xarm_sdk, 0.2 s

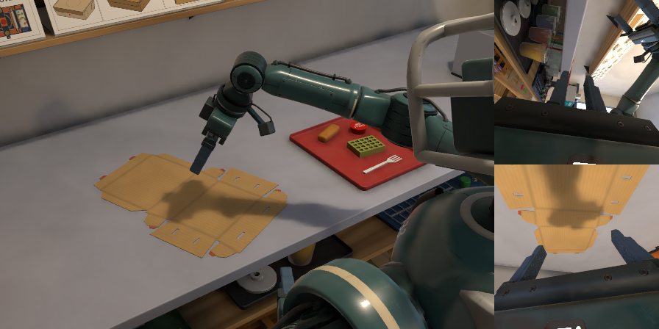R 647 45 139, 34 28 -90, -66 75 -2, 110. L 362 52 9, 84 -54 0, 0 1 100, 26. Base. Camera -258 570 789, 69 -48 -55, -57 -82 0
right.set_servo_cartesian([646.9, 44.8, 138.7, -178.8, 25.9, -137.9])
right.set_gripper_position(850)
left.set_servo_cartesian([362.0, 52.1, 8.9, 89.8, 0.4, 57.5])
left.set_gripper_position(204)
base.move(0.0, 0.0, 0.0)

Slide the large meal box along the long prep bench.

right.set_servo_cartesian([647.1, 44.5, 139.1, -178.8, 25.9, -137.9])
left.set_servo_cartesian([362.0, 52.1, 9.4, 89.6, 0.4, 57.4])
base.move(-0.1, 0.1, 0.0)
